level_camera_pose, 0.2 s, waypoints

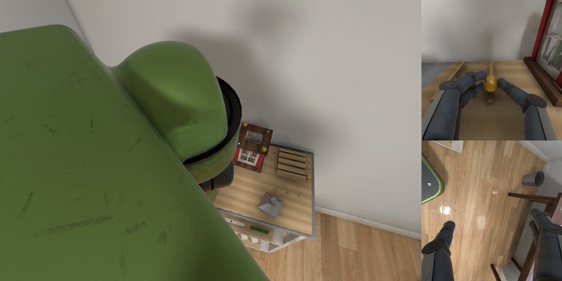R 405 887 -249, 43 90 2, 90 -43 3, 126, tips 0 -75 146, 12 74 147, -12 74 147. L 14 948 585, 25 20 95, 95 14 -28, 16, tips 0 17 144, 12 -16 146, -12 -15 146. Base. Head 68 55. Camera 998, 0 82 58, 100 0 0
R601722188543590502590457503126t500500500i500500500m500500500 L504737396525520595595514472016t500500500i500500500m500500500 B500500500 E500500

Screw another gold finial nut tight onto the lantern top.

L503739396525520595595514472001t500492498i500507497m500509497
